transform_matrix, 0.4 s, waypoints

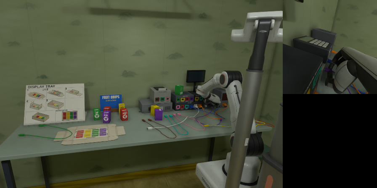R 771 -278 845, 39 -18 -90, -1 -98 19, 0, tips 23 51 153, 27 79 157, 9 64 88, -14 61 79, -31 59 72. Base. Camera -563 670 1391, 94 -21 -27, -21 -98 1
matrix: 0.920 -0.013 0.392 0.771 0.063 -0.982 -0.181 -0.278 0.387 0.191 -0.902 0.845; gripper: 0.000; thumb: 0.023 0.051 0.153; index: 0.027 0.079 0.157; middle: 0.009 0.064 0.088; ring: -0.014 0.061 0.079; little: -0.031 0.059 0.072
base: 0.000 0.000 0.000

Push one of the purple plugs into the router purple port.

matrix: 0.924 -0.064 0.377 0.774 0.023 -0.975 -0.220 -0.275 0.382 0.212 -0.900 0.845; gripper: 0.001; thumb: 0.027 0.074 0.141; index: 0.031 0.055 0.141; ring: -0.014 0.062 0.079; little: -0.031 0.060 0.072
